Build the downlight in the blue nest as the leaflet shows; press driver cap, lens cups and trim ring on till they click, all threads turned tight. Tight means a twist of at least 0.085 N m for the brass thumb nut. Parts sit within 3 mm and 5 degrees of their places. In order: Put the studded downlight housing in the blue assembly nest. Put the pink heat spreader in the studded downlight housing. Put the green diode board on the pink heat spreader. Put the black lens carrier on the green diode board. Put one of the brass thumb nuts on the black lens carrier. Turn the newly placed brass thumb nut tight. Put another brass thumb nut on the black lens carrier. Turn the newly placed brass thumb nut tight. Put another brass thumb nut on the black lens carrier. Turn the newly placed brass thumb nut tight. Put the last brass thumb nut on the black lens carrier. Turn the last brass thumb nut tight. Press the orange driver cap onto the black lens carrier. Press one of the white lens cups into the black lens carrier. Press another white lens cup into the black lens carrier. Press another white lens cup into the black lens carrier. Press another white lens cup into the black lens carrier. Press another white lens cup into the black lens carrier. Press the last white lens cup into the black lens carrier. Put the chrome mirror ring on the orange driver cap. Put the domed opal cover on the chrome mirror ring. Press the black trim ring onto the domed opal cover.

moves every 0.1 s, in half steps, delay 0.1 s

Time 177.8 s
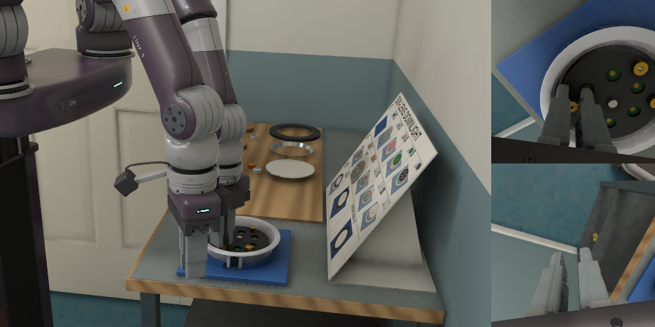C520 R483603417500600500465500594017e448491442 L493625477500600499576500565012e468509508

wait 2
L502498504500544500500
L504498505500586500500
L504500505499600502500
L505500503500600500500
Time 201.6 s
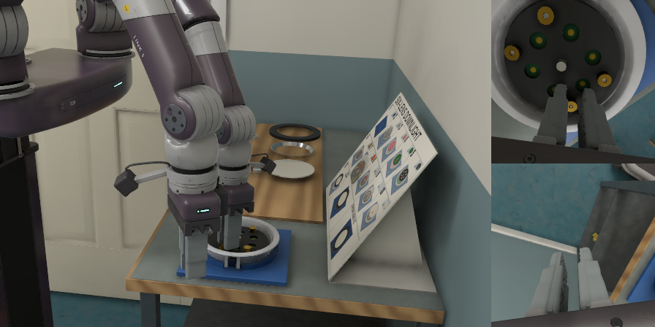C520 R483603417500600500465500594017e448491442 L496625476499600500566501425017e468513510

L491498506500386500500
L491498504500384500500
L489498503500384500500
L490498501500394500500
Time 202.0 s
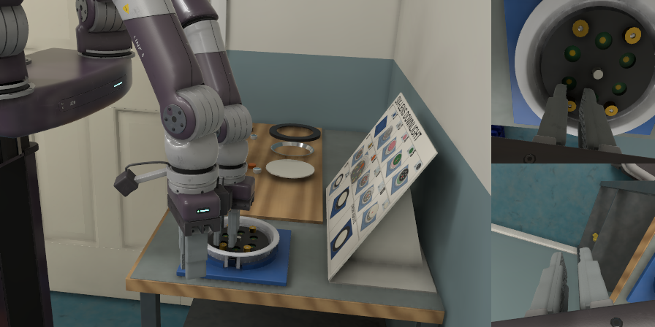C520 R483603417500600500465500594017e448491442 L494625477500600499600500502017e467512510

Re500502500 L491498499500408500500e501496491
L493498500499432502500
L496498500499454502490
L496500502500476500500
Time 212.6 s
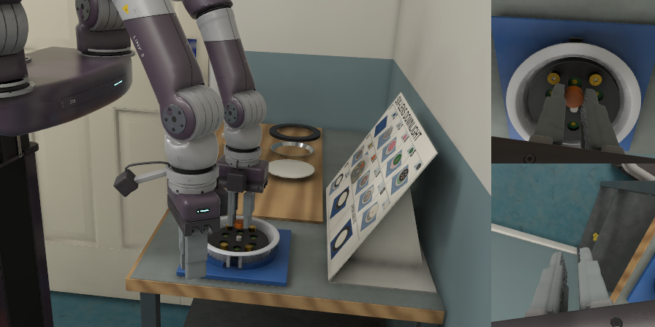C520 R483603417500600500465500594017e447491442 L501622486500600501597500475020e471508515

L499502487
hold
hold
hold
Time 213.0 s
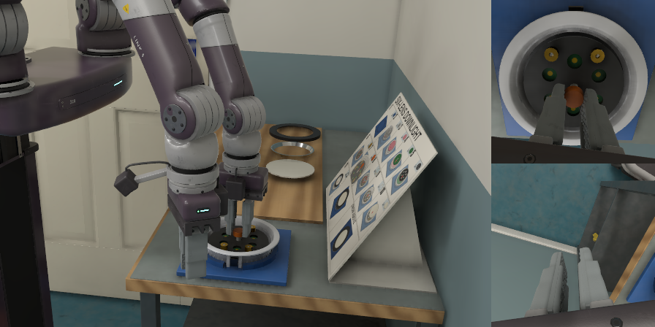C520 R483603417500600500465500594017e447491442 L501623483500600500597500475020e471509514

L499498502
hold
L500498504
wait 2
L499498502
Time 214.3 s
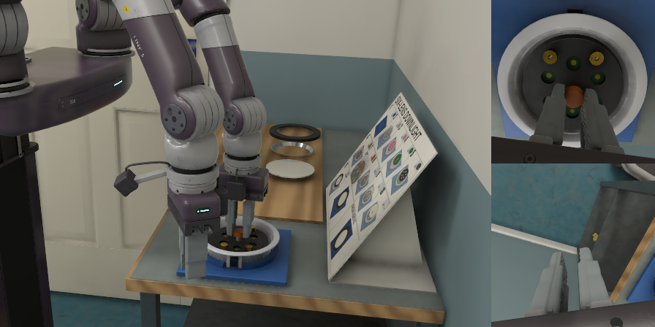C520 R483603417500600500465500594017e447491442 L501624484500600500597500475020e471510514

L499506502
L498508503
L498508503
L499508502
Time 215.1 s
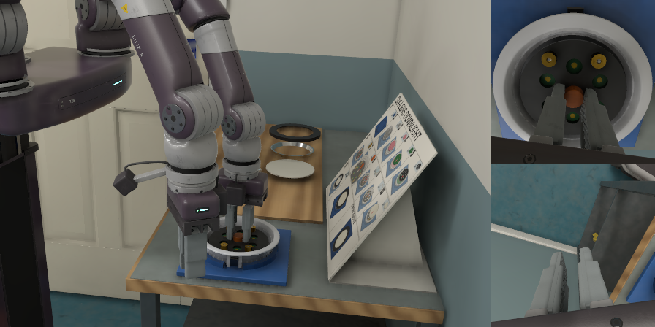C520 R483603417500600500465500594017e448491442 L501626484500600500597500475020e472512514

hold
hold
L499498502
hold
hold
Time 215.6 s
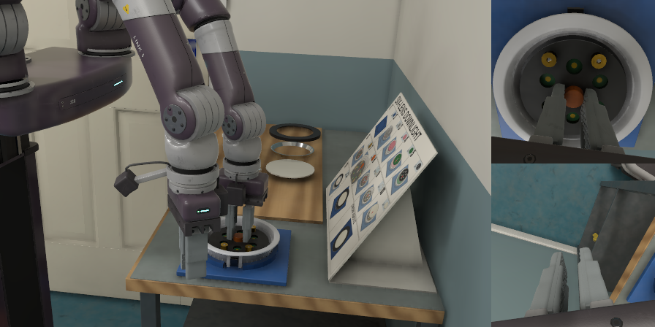C520 R483603417500600500465500594017e447491442 L501626484500600500597500475020e472512514

L499498502500500500510
L499498502500500500507
hold
hold
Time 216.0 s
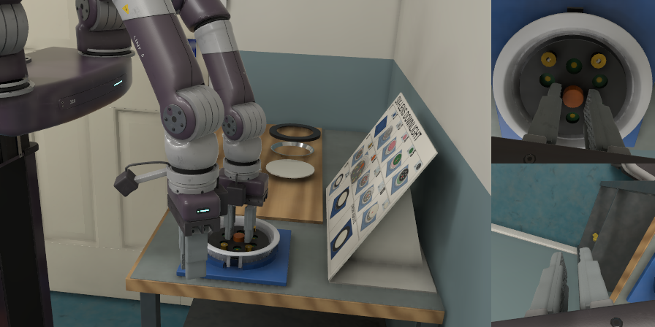C520 R483603417500600500465500594017e447491442 L501626484500600500597500475027e472512514

L498496503
L498492503
L499484506
L499472509
L500466526
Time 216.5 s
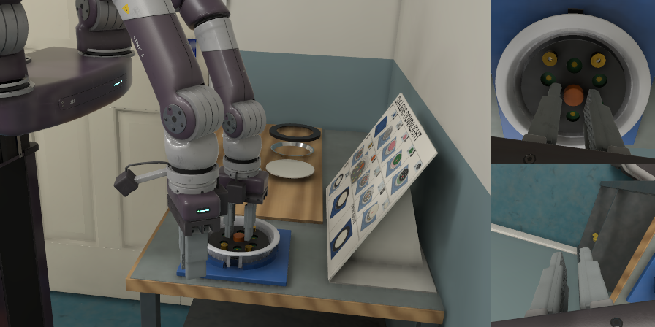C520 R483603417500600500465500594017e447491442 L501624484500600500597500475027e471509515

L501468555
L505478583
L504492606
L505500621500498500511
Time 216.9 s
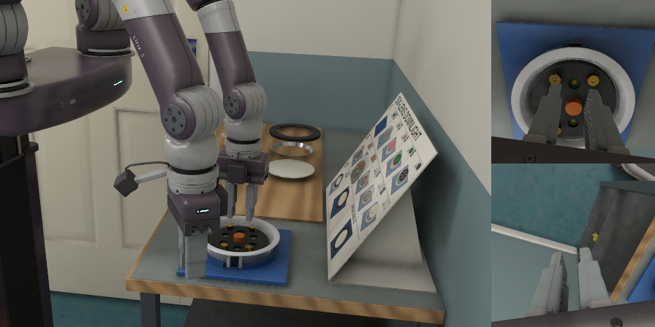C520 R483603417500600500465500594017e447491442 L502618497500600499597500475027e474500523

L506502626
L507502625502498501500
L505504624
L506504626503498499500
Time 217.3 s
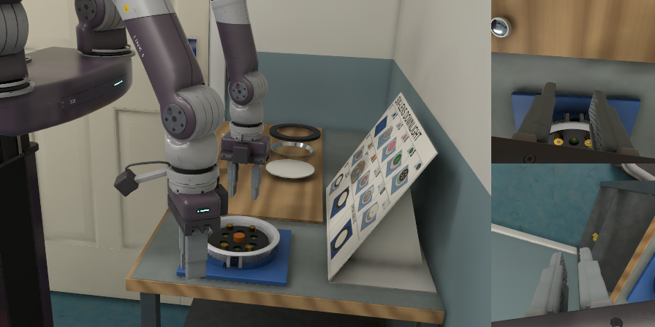C520 R483603417500600500465500594017e447491442 L504619524499600499597500476038e480496539

L506502626
L505504628503498499500
L506504626
L505504624502498501500
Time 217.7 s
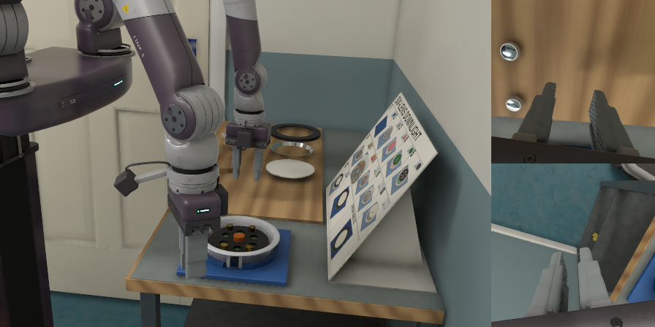C520 R483603417500600500465500594017e447491442 L505620551500600499597500477038e485495557

L506502626
L506502626501498498500
L507504625
L506504626503498499500
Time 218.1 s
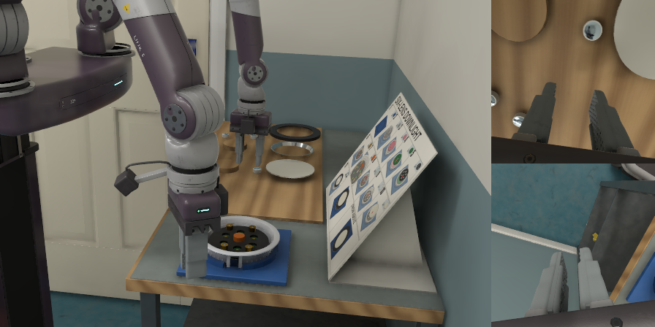C520 R483603417500600500465500594017e447491442 L506620577500600498598500479038e486496578

L506502626
L507502625503498499500
L506502626
L505502628503498499500
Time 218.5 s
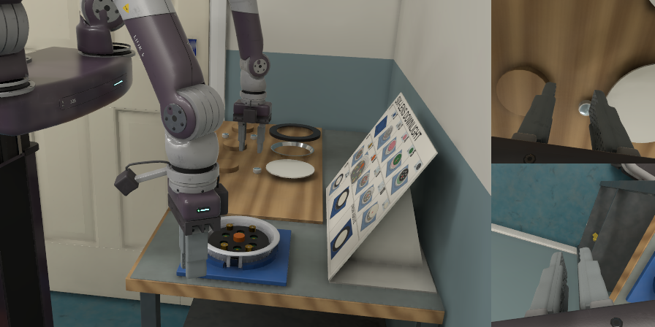C520 R483603418500600500465500594017e447491442 L508621604500600499598500480038e483499596

L507502625503498499500
L507502625
L506502626503498499500
L505502624
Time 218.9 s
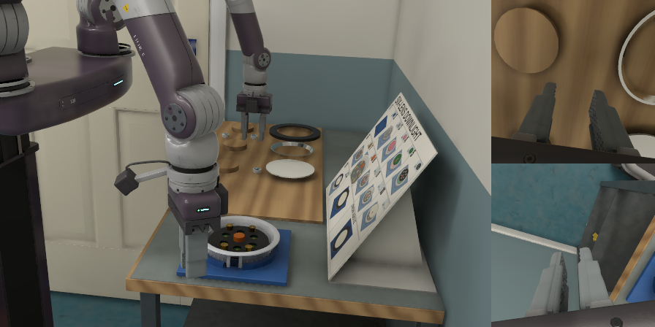C520 R483603418500600500465500594017e448491442 L509622631500600499598500481038e479506612

L505502616503498499500
L505502598
L502500569
L501498540
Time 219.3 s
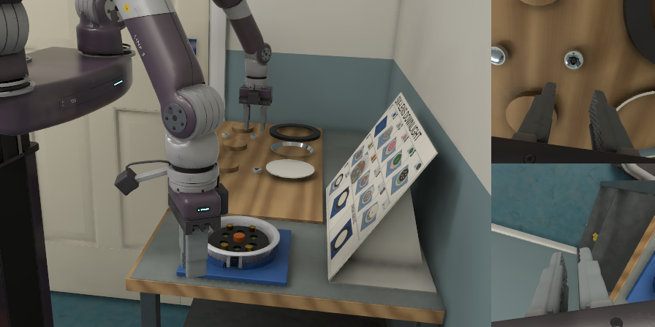C520 R483603418500600500465500594017e448491442 L511623653500600499598500482038e476515621

L499498516
hold
hold
hold
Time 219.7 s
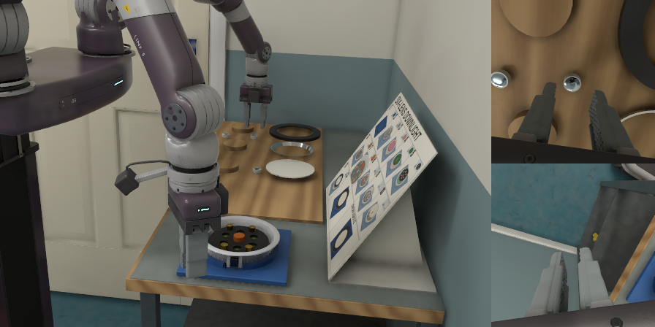C520 R483603418500600500465500594017e448491442 L511623657500600500598500482038e476516622

hold
hold
L498496496
hold
hold
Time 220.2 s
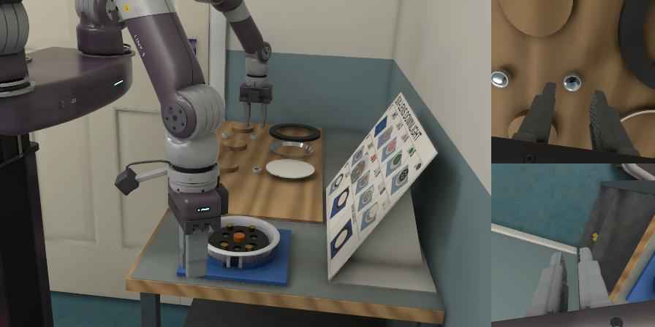C520 R483603418500600500465500594017e448491442 L511623657500600500598500482038e476516622

L498498499
hold
L498500499500500500490
L497508501
L496516502
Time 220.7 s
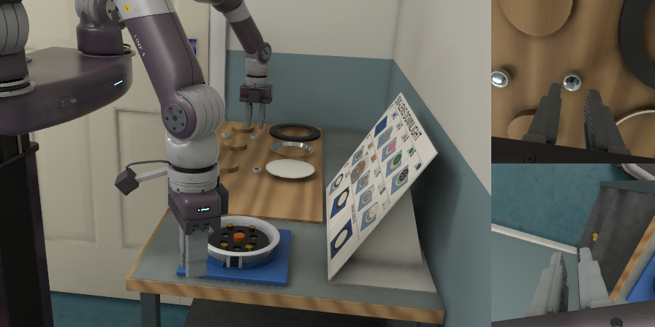C520 R483603418500600500465500594017e448491442 L511624657500600500598500482028e476517622

L495526504
L495530504
L498524503
L497512501
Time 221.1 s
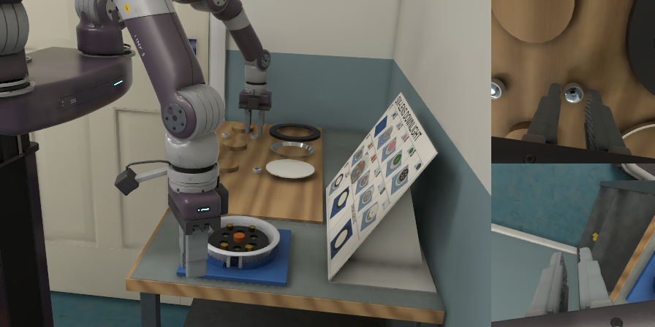C520 R483603418500600500465500594017e448491442 L510630658500600499598500482028e476523623

L497504501
hold
hold
L498496499500500500487
hold
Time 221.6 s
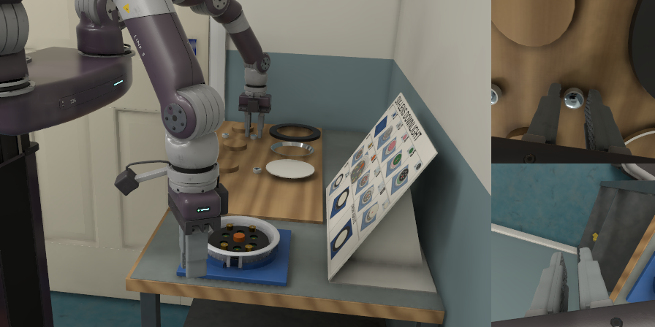C520 R483603418500600500465500594017e448491442 L510631658500600500598500482028e476524623

hold
hold
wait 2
L498488496
L497478493
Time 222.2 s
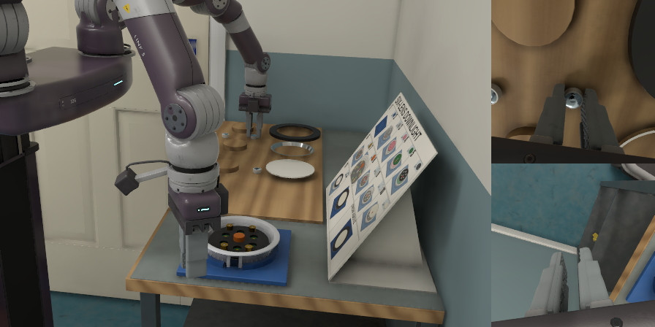C520 R483603418500600500465500594017e448491442 L510631658500600500598500482020e476523623

L496464476
L494456454
L494456426
L493464401499498502500
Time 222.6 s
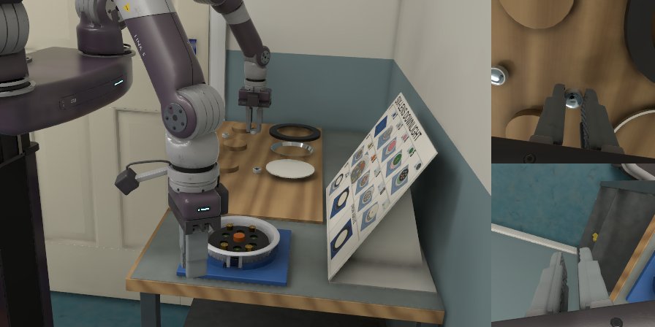C520 R483603418500600500465500594017e448491442 L510623651500600500598500482020e477511618

L491478386
L491490382
L490498380497498501500
L490500380
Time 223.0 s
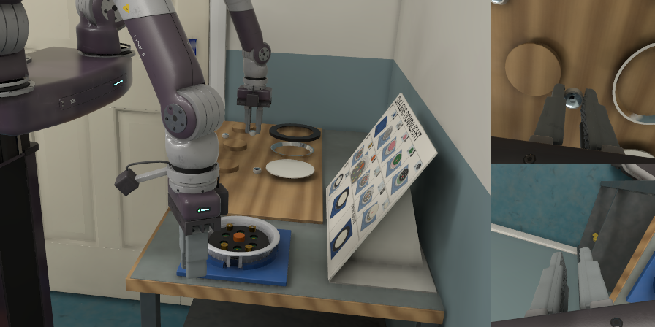C520 R483603418500600500465500594017e448491442 L509620627500600501599500484020e480501605

L491500379
L492498380498498499500
L491500379
L489500378499498502500
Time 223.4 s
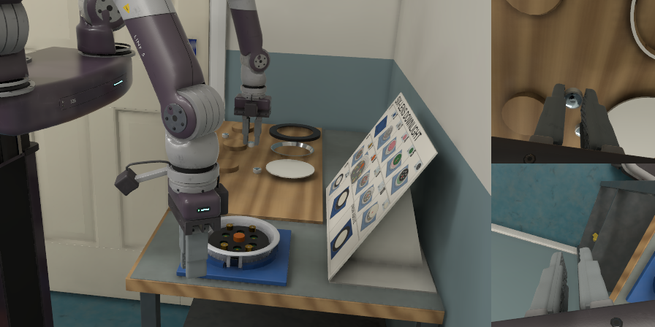C520 R483603418500600500465500594017e448491442 L507620601500600501599500485020e483497589

L490500380
L491500379497498501500
L492500380
L491500379
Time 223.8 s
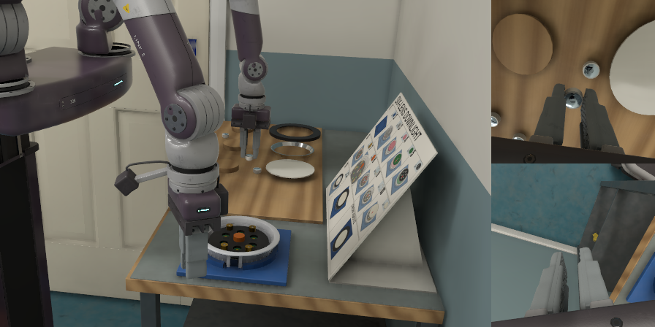C520 R483603417500600500465500594017e448491442 L506620576500600501599500487020e485495571

L491498379497498501500
L491498382
L491500382498498499500
L491500379
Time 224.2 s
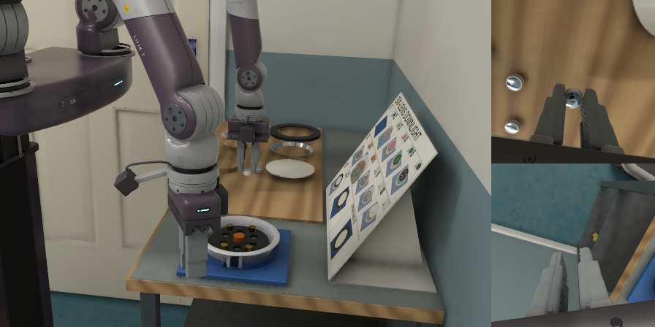C520 R483603417500600500465500594017e447491442 L505620550500600501599500488020e483496551

L492500380497498501500
L492500380
L491500382497498501500
L491498379
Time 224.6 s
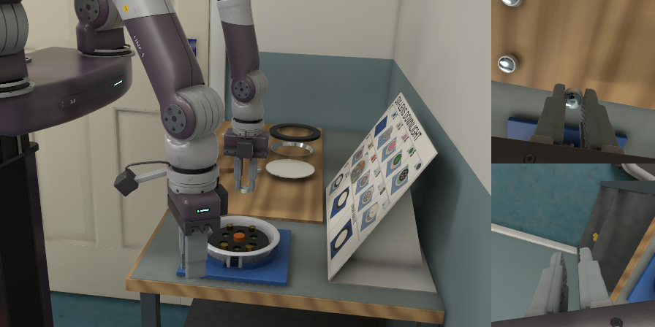C520 R483603417500600500465500594017e447491442 L503620524500600501599500489020e479498534

L490500380497498501500
L492500389
L494504407
L496508431
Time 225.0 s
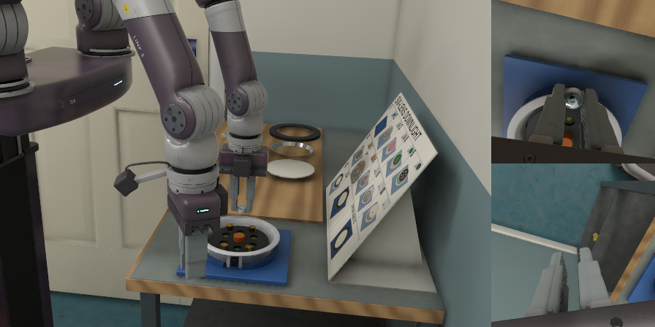C520 R483603417500600500465500594017e447491442 L502620500500600501600500490020e474503521

L496510462
L497508486
L499504497
hold
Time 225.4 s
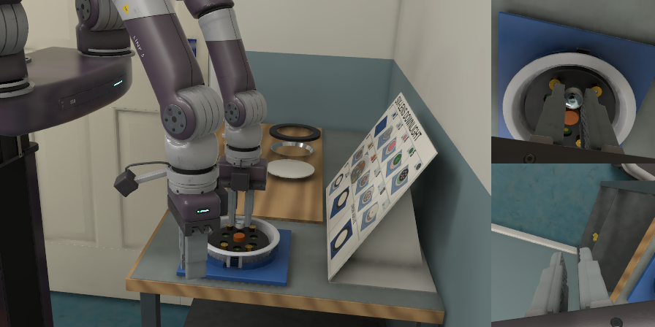C520 R483603417500600500465500594017e447491442 L501623492500600500600500490020e473506519

hold
hold
L499498502500498500500
hold
L501502503
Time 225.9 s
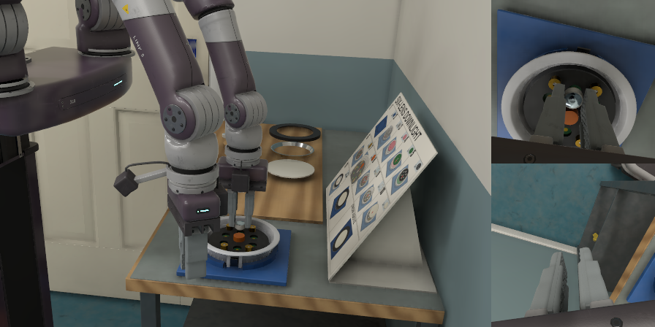C520 R483603417500600500465500594017e447491442 L502623492500600500600500491020e473507518

L502504504
L501504503
L499504502
hold
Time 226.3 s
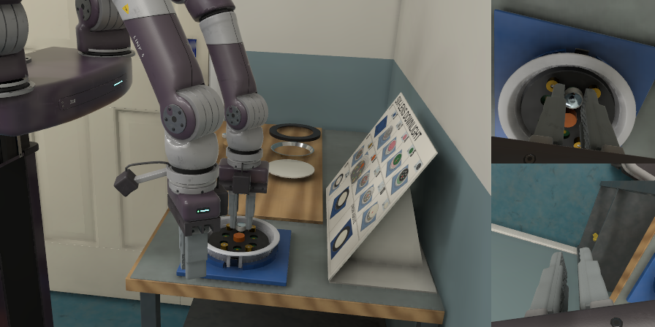C520 R483603417500600500465500594017e447491442 L502624492499600500600501491020e473508518

L499500502500500500510
L499500502500500500505
hold
L497494501
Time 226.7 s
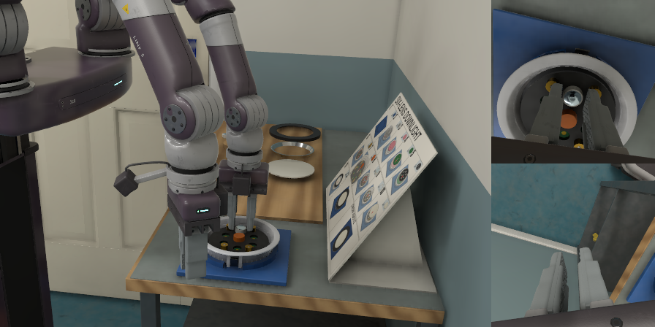C520 R483603417500600500465500594017e447491442 L502625492499600500600501491025e474508518

L496490500500500500483
hold
hold
L499502502
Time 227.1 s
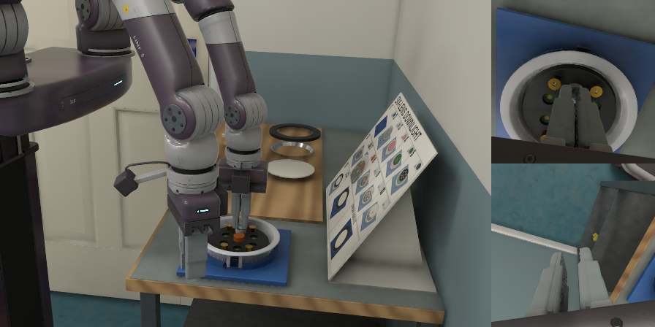C520 R483603417500600500465500594017e447491442 L502623492499600500600501491007e473507518

L499504502
L499506502
L499508502
L499508502
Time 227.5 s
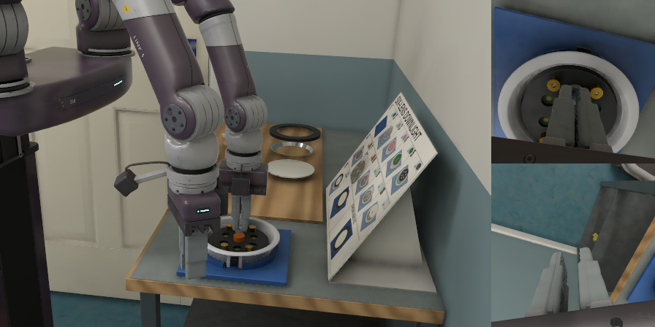C520 R483603417500600500465500594017e447491442 L502625492499600500600501491007e473508518

L499512502
L499514502
hold
L499514502
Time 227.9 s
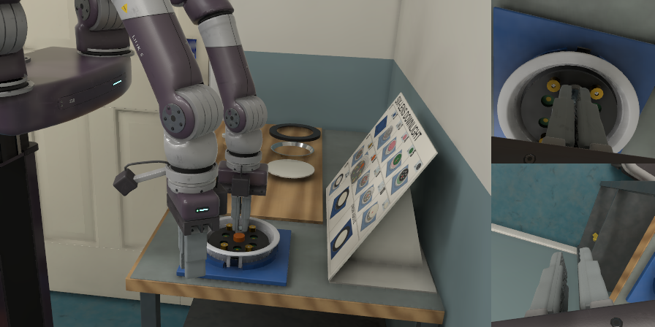C520 R483603417500600500465500593017e448491442 L502625492500600500600501491007e473509518

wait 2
L499508502
L498498503
L499482506
L499462513
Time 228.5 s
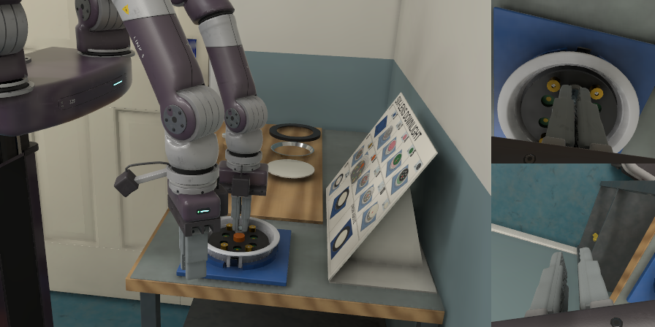C520 R484604417500600500465500594017e448491442 L502624492499600500600501491007e473507518

L494458536
L491468563
L492484589
L492498608500500500532
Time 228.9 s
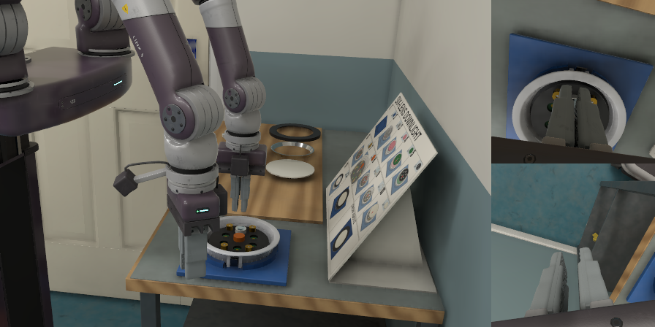C520 R483603417500600500465500594017e447491442 L501617504500600500600500491007e474498526

L490504619
L489504623
L488504622
L488504622
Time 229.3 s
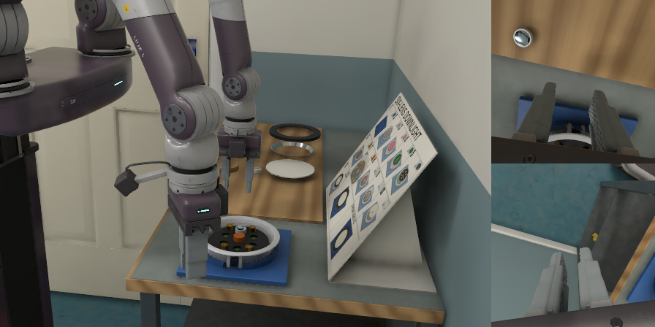C520 R483603417500600500465500594017e447491442 L499618530500600499600500491039e478494540

L489504623
L489504623
L489504623
L488504622
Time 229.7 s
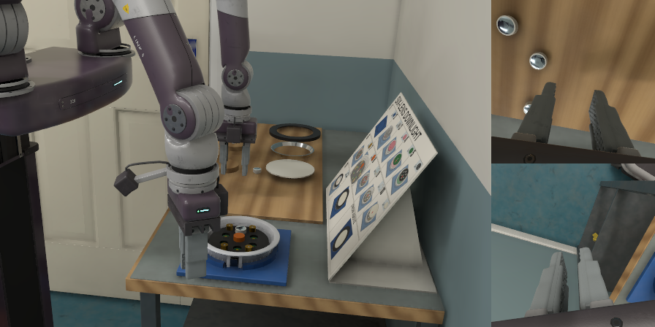C520 R483603417500600500465500594017e447491442 L497619556499600499600500491039e481493558

L488504622
L488506622
L489506620
L488504622
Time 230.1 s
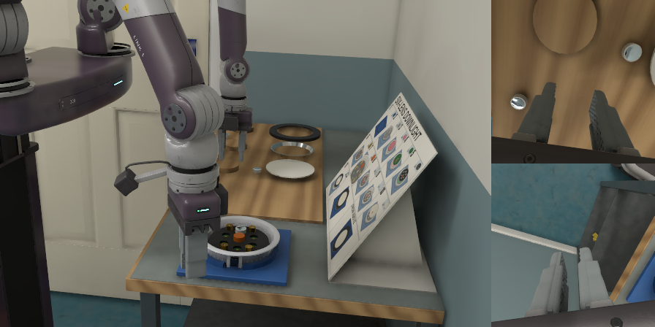C520 R483603417500600500465500594017e447491442 L494620581499600499600500491039e481494579

L488504625
L489504623
L488504622
L489504623
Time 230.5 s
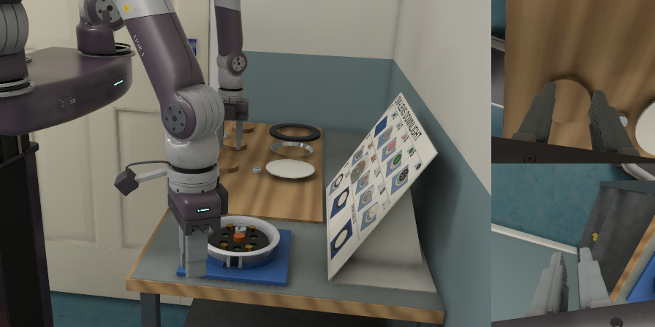C520 R483603418500600500465500594017e448491442 L492621607500600498600500491039e476496599

L489504623
L489502623
L489502620
L488502622
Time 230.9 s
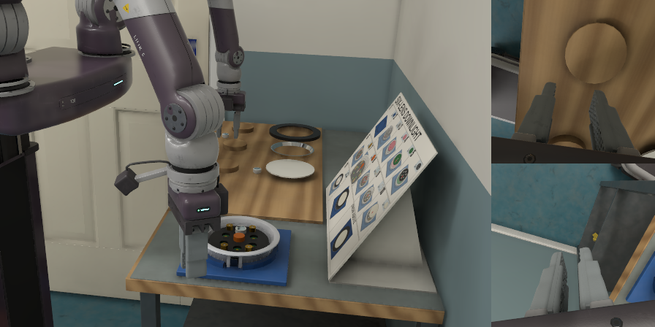C520 R483603418500600500465500594017e448491442 L490622633500600498600500491039e470500615

L491502617
L492502608
L491502582
L493500552
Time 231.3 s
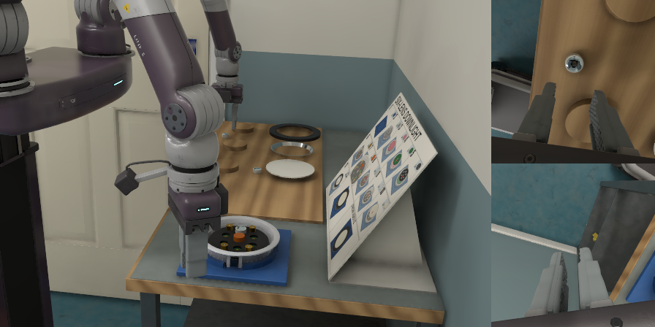C520 R483603418500600500465500594017e448491442 L488623655499600498600501491039e465507625

L496498528
hold
hold
hold
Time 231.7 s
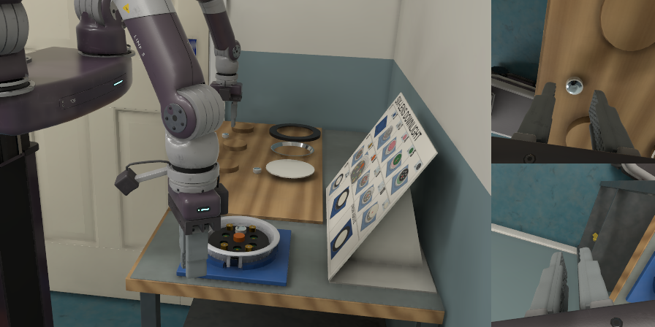C520 R483603418500600500465500594017e448491442 L488623659499600499600501491039e464508627

L498508499501500498490
L498518499
L498528499
L499530497
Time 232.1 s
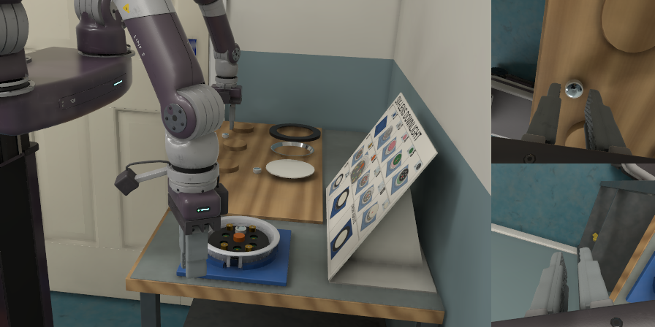C520 R483603418500600500465500594017e448491442 L488627659500600500600500491029e465512627

L499524497
L498512499
hold
hold
